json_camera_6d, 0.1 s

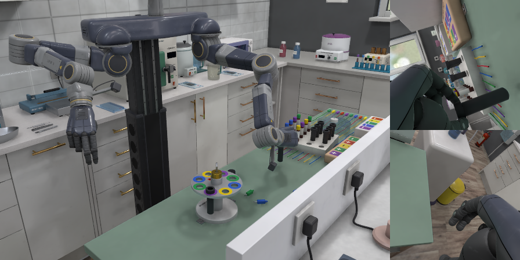R -291 71 993, 3 93 38, 23 36 -90, 45, tips 15 17 124, 24 77 125, 7 77 126, -10 40 66, -21 39 60. L 343 50 1377, -3 8 100, -100 4 -3, 12, tips 16 -27 124, 15 -63 126, 6 -45 63, -10 -42 56, -22 -42 51. Base. Camera 677, -2 -93 -38
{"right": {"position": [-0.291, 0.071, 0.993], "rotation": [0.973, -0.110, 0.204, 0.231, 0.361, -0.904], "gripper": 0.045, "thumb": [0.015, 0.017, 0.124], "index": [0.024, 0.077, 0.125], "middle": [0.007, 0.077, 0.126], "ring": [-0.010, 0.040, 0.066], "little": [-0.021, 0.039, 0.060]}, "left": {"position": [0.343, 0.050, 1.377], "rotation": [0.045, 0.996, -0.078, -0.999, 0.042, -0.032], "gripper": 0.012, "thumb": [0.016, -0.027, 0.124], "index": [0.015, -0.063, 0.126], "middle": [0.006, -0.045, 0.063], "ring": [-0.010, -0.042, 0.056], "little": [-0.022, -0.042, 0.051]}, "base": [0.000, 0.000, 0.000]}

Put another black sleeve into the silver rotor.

{"right": {"position": [-0.291, 0.071, 0.993], "rotation": [0.973, -0.109, 0.205, 0.231, 0.360, -0.904], "gripper": 0.046, "thumb": [0.015, 0.017, 0.124], "index": [0.024, 0.077, 0.125], "middle": [0.007, 0.077, 0.126], "ring": [-0.010, 0.040, 0.066], "little": [-0.021, 0.039, 0.060]}, "left": {"position": [0.343, 0.061, 1.380], "rotation": [0.038, 0.998, -0.060, -0.999, 0.036, -0.028], "gripper": 0.000, "thumb": [0.017, -0.042, 0.120], "index": [0.017, -0.049, 0.121], "middle": [0.006, -0.045, 0.063], "ring": [-0.010, -0.042, 0.056], "little": [-0.021, -0.041, 0.051]}, "base": [0.000, 0.000, 0.000]}
